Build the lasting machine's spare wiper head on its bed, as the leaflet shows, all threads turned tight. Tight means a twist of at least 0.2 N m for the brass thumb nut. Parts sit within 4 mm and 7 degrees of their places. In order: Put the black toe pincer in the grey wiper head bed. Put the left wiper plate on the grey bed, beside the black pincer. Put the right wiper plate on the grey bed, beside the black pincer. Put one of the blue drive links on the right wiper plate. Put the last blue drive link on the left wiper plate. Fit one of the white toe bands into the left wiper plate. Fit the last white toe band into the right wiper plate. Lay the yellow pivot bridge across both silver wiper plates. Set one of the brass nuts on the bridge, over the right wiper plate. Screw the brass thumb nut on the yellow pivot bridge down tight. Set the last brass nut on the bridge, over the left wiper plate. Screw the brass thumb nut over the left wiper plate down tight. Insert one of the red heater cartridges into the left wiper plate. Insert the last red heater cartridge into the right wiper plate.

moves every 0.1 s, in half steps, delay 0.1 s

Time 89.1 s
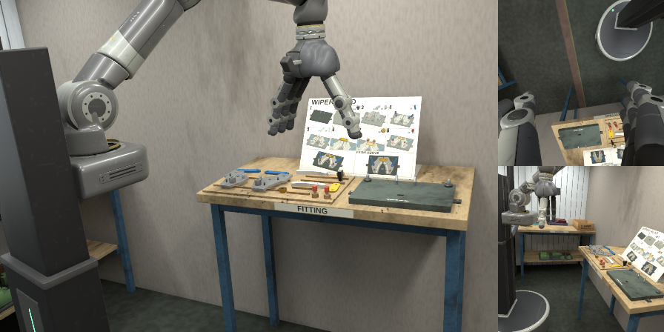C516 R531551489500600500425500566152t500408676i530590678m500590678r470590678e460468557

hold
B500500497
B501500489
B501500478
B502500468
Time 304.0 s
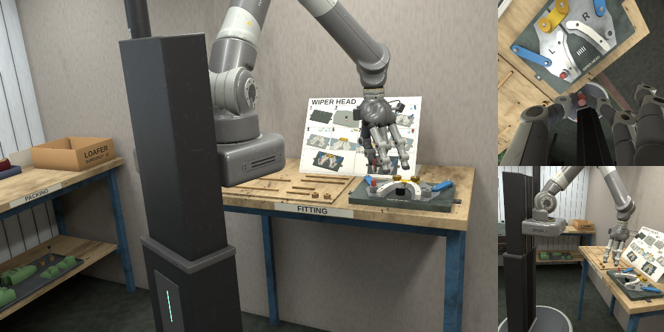C516 R590596570501600497532496405008t500484675i530596676m500516677r470595676e520459568

R608502479501500498500
R605512489
R595526497
R564546500
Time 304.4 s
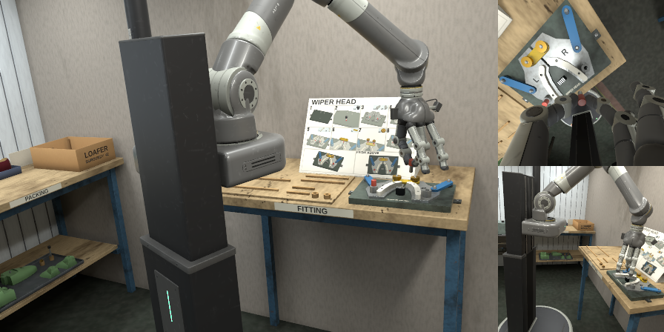C516 R611597566501600497533497406008t500484675i530595676m500516677r470595676e533467569

R528558501501500498500
R507548500
R499530502
R497514501
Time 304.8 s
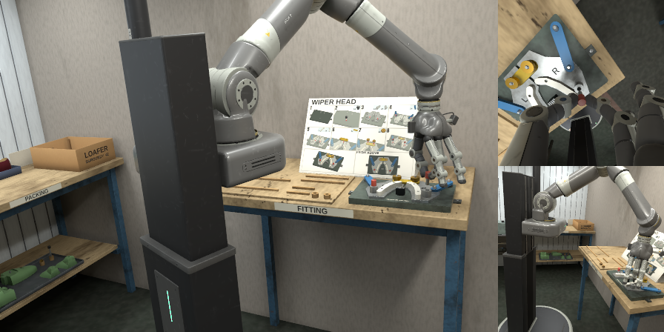C516 R620608566501600497533497406008t500484675i530595676m500516677r470595676e543477571

R497504501
hold
hold
hold
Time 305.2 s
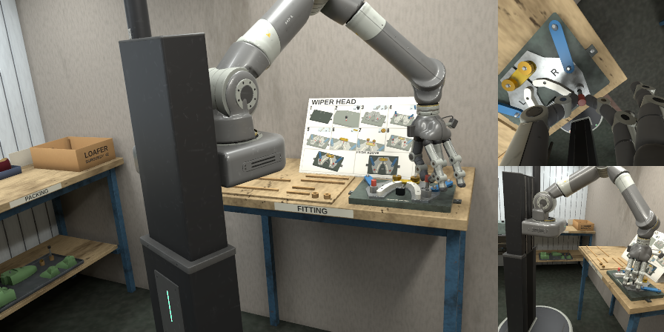C516 R620609566501600497533497405008t500484675i530595676m500516677r470595676e543477571

R499500502497500498500
R497502505493500493500
R496504507489500491500
R497504508491500492500
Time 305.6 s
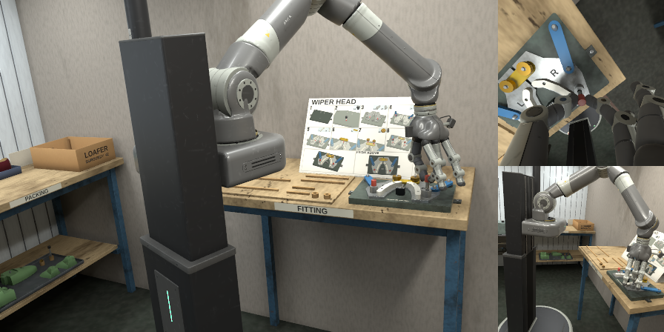C516 R619610567505600492532491406008t500484675i530595676m500516677r470595676e540478575

R500506504
R500508500498500499500
R500508500498500499500
R500508500
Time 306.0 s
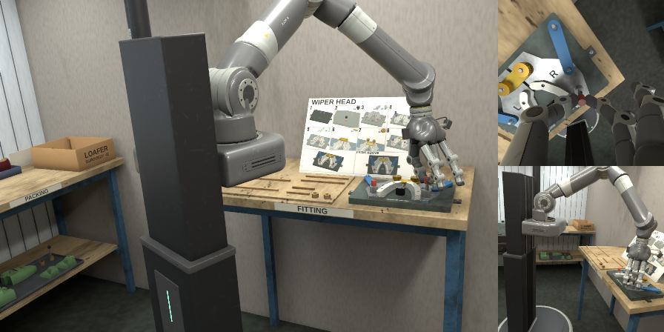C516 R619611567507599490532488406008t500484675i530595676m500516677r470595676e539479577

R500510500
R500514500
R500516500
R498518499
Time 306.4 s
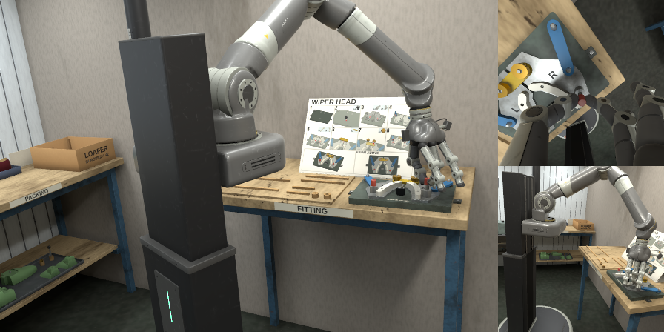C516 R620612567508599490532488406008t500485674i530595676m500516677r470595676e539480577

R498520499
R499522502
R499524502
R497526501
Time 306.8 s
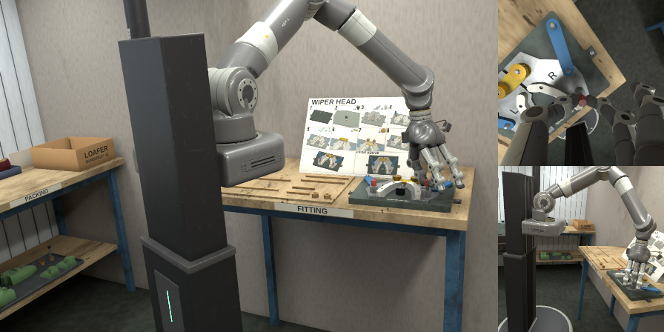C516 R620614567508599490532488406008t500485674i530595676m500516677r470595676e540481577

R497526501
R497528501
R499528502
R499526502
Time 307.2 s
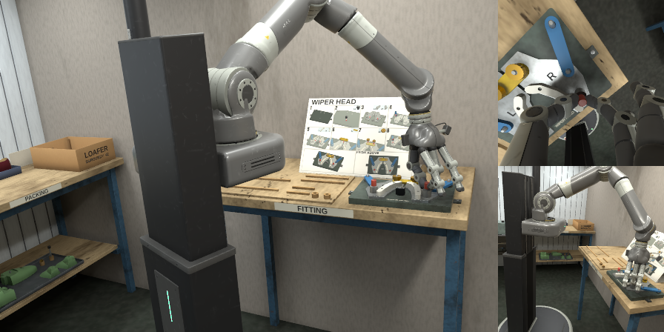C516 R620616567508599490532488406008t500485674i530595676m500516677r470595676e540482578

hold
R497520501
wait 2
R498516499t500515494m500474489
R498512499t500499500m500499500
R498510499t500498500m500501500
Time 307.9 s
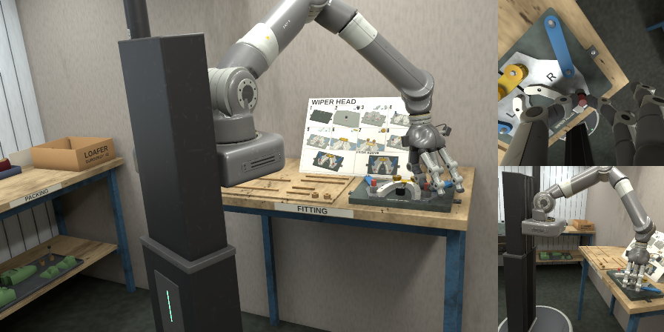C516 R620616567508599490532488406010t500484674i530595676m500517677r470595676e540482578

R498506499t500497500m500502500
Rt500497500m500502500
R500500500t500491501i500508496m500506500r500508496
R500492500t500488501i500517491m500507500r500517491
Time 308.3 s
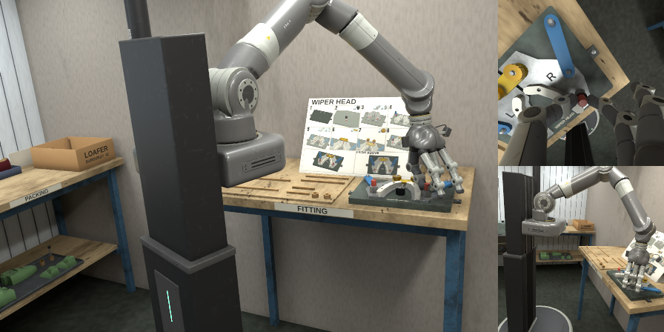C516 R619617567508599490532488406016t500481674i530596676m500521678r470596675e541482578

R499482502t500487502i500520488m500505500r500517490
R496470502t500492501i500516489r500516489
R493462503t500498501i500513490r500514490
R484448506i500509492
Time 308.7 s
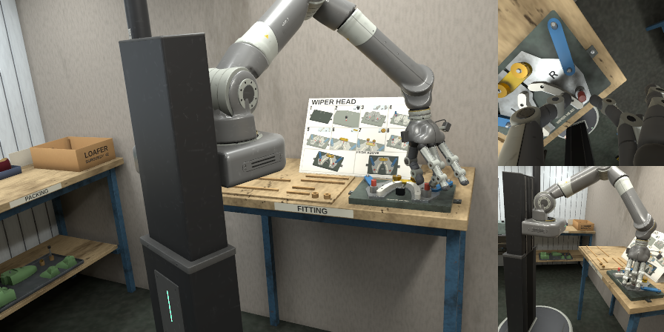C516 R619610568508599490532488406032t500470675i530618662m500526678r470618663e538478577

R469438511i500506495r500507495
R451434521
R441438526i500502499
R443448525r500502498
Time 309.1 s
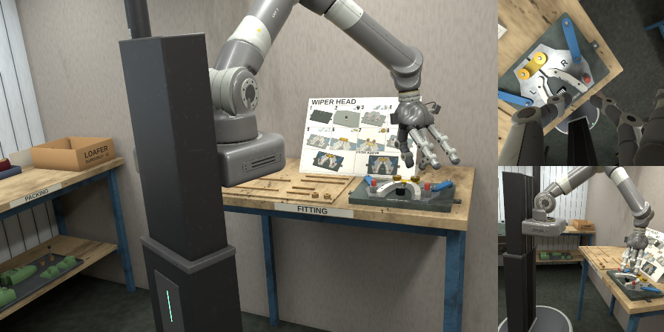C516 R609596572508599490532488406032t500471676i530624657m500526678r470623659e525467576

R451460521
R465472513
R477482509r500503497
R490492505
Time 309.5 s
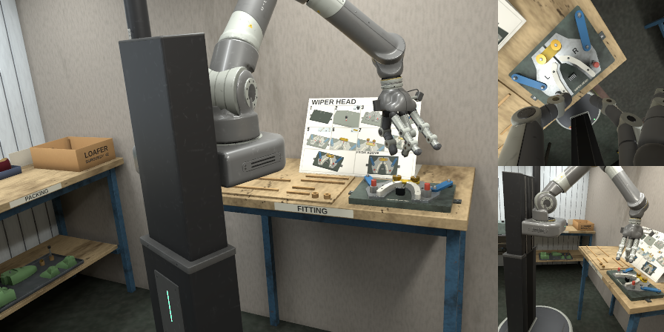C516 R601589575508599490532488406031t500471676i530625657m500526678r470623659e516462574

hold
hold
hold
hold
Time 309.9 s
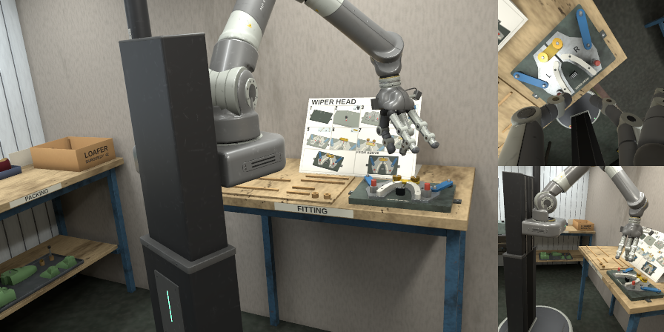C516 R600589575508599490532488406031t500471676i530624657m500526678r470622659e516462574

hold
hold
hold
hold
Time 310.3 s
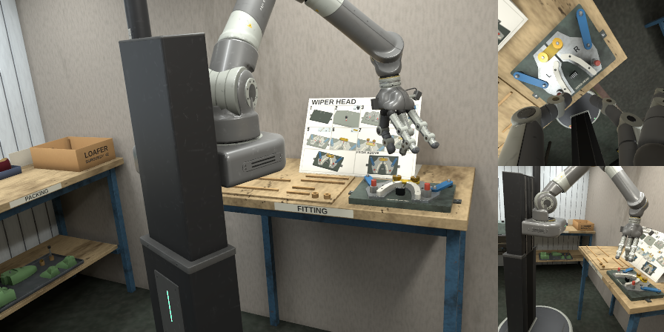C516 R600589575508599490532488406031t500471676i530624657m500526678r470622659e516462574

hold
hold
hold
hold
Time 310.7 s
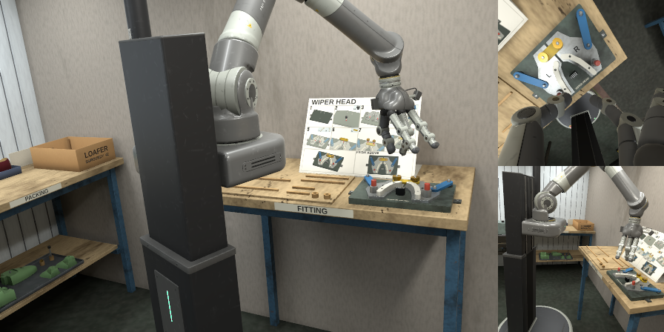C516 R600589575508599490532488406031t500471676i530624657m500526678r470622659e516462574

done
